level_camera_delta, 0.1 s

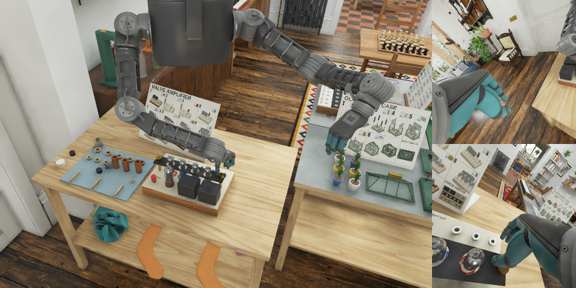R 59 981 1024, -1 100 1, 57 0 82, 43, tips 21 17 125, 24 74 125, 6 74 125, -10 40 66. L 385 648 774, -5 100 -3, 77 5 64, 4, tips 15 -33 124, 16 -61 125, 7 -43 74, -10 -40 66. Base. Camera 1936, 2 63 77, 100 -3 0

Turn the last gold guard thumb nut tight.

R515499495500499499491t493509499i500501500m500500500r500500500 L501499500500500500501t500500500i499501500m500500500r500500500 B500500500
